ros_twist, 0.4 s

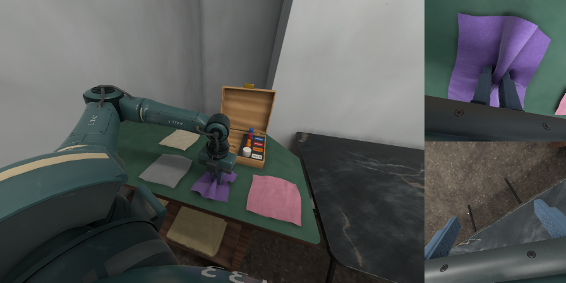R 378 -402 181, 0 0 -100, 0 100 0, 110. L 352 262 13, -1 0 -100, 26 -97 0, 12. Base. Head 41 35. Camera 95 58 410, 61 54 -58, 66 -75 0

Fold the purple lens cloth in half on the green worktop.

right_twist: {linear: {x: 0.000, y: 0.000, z: 0.000}, angular: {x: 0.00, y: 0.00, z: 0.00}}
right_gripper: {position: 0.110}
left_twist: {linear: {x: 0.000, y: 0.001, z: -0.002}, angular: {x: 0.01, y: 0.00, z: 0.00}}
left_gripper: {position: 0.007}
cmd_vel: {linear: {x: 0.000, y: 0.000}, angular: {z: 0.000}}
head: {pan: 0.00, tilt: 0.00}
